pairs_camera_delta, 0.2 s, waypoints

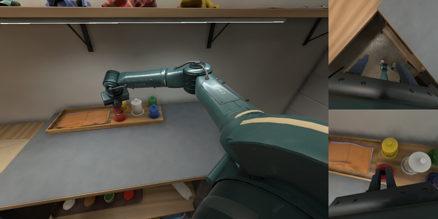R -242 -21 657, -25 41 88, 87 -31 40, 14. L -437 254 235, -9 74 67, 74 -39 54, 80. Base. Head -42 36. Camera 482, 0 -81 -59

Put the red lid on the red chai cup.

R: position x=+1 y=+4 z=+3 rotation rx=+0.3 ry=-0.1 rz=+0.4 grip=-5 | L: position x=+0 y=+0 z=+0 rotation rx=+0.3 ry=-0.2 rz=+0.2 | base forward=+0 left=+0 turn_left=+0.0 | head pan=+0.4 tilt=+0.0
